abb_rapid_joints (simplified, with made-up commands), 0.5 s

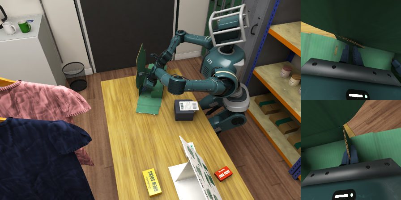R joints 83 30 -89 110 49 -84 81, 520 -77 821, 58 0 -81, 0 -100 0, 2. L joints 113 32 -120 106 -104 56 -99, 536 118 835, 47 -7 -88, 1 -100 9, 13. Torso joints 249. Base. Camera 274 1269 1884, 13 -70 -70, -99 -17 -2
T_ROB_R: MoveAbsJ [83.3,30.2,-88.6,109.9,48.8,-84.2,81.5], v10, fine, tool0;
T_ROB_R: g_MoveTo 2.0;
T_ROB_L: MoveAbsJ [113.2,32.4,-120.4,105.7,-103.6,55.6,-99.0], v10, fine, tool0;
T_ROB_L: g_MoveTo 13.3;
Set_torso [248.6];
Set_base [0.0,0.0,0.0];

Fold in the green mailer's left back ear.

T_ROB_R: MoveAbsJ [82.8,30.3,-89.2,110.0,47.6,-83.6,81.7], v10, fine, tool0;
T_ROB_R: g_MoveTo 0.0;
T_ROB_L: MoveAbsJ [112.6,48.0,-118.6,111.1,-93.7,50.9,-105.4], v150, fine, tool0;
